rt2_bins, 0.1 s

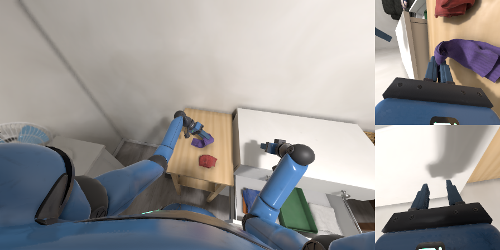R 507 -342 456, 59 0 -81, 1 100 0, 44. L 562 -22 366, -16 -82 -55, 19 52 -83, 10. Base. Head 11 52. Camera 105 15 1054, 61 12 -78, 20 -98 0

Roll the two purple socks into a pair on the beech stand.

0 128 128 128 128 128 128 137 128 125 124 126 129 127 241 128 128 128 128 128
